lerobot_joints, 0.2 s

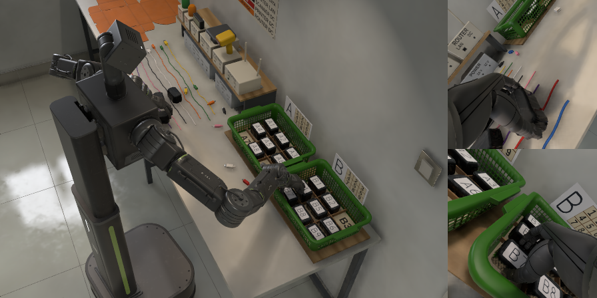R joints 38 69 -62 97 41 -43 51, 520 -388 865, 0 1 -100, 99 -13 0, 50, tips 13 7 104, 18 69 106, 3 69 105, -10 70 102, -23 69 92. L joints -32 67 -7 128 39 -37 14, 337 279 844, 0 0 -100, -87 50 0, 74, tips 13 3 105, 18 -83 105, 3 -83 105, -11 -81 102, -23 -79 90. Torso joints 781. Base. Camera -399 -1187 2370, 41 55 -73, 81 -59 1
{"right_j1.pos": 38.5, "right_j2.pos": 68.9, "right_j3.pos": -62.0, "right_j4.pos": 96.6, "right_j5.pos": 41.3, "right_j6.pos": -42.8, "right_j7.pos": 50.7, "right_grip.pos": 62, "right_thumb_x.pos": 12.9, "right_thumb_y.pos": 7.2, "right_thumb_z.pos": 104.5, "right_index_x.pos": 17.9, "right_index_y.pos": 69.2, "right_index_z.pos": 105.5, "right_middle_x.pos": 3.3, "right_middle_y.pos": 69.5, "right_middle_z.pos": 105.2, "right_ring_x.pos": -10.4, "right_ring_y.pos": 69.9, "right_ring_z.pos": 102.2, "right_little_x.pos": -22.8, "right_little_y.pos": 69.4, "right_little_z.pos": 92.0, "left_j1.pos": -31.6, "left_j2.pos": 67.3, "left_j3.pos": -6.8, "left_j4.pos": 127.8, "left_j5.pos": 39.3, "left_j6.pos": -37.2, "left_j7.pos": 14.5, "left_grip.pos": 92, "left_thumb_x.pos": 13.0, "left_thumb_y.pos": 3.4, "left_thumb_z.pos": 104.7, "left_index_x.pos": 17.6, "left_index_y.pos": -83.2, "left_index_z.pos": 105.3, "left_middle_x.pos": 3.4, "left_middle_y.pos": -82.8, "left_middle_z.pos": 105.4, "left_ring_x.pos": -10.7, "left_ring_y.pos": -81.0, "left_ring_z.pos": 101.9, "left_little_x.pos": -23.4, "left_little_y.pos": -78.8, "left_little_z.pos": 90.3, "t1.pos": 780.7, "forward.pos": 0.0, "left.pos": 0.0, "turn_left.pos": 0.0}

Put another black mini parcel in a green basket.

{"right_j1.pos": 41.3, "right_j2.pos": 72.4, "right_j3.pos": -60.3, "right_j4.pos": 102.1, "right_j5.pos": 47.0, "right_j6.pos": -46.3, "right_j7.pos": 49.1, "right_grip.pos": 65, "right_thumb_x.pos": 13.0, "right_thumb_y.pos": 5.4, "right_thumb_z.pos": 104.5, "right_index_x.pos": 17.9, "right_index_y.pos": 70.3, "right_index_z.pos": 105.5, "right_middle_x.pos": 3.3, "right_middle_y.pos": 71.5, "right_middle_z.pos": 105.4, "right_ring_x.pos": -10.4, "right_ring_y.pos": 70.6, "right_ring_z.pos": 102.2, "right_little_x.pos": -22.8, "right_little_y.pos": 72.4, "right_little_z.pos": 92.0, "left_j1.pos": -39.6, "left_j2.pos": 71.0, "left_j3.pos": 5.5, "left_j4.pos": 134.0, "left_j5.pos": 44.3, "left_j6.pos": -36.9, "left_j7.pos": 17.8, "left_grip.pos": 73, "left_thumb_x.pos": 12.2, "left_thumb_y.pos": -16.2, "left_thumb_z.pos": 105.9, "left_index_x.pos": 17.8, "left_index_y.pos": -71.8, "left_index_z.pos": 106.3, "left_middle_x.pos": 3.6, "left_middle_y.pos": -75.5, "left_middle_z.pos": 105.0, "left_ring_x.pos": -10.2, "left_ring_y.pos": -78.1, "left_ring_z.pos": 102.4, "left_little_x.pos": -23.4, "left_little_y.pos": -77.5, "left_little_z.pos": 90.9, "t1.pos": 780.6, "forward.pos": 0.0, "left.pos": 0.0, "turn_left.pos": 0.0}
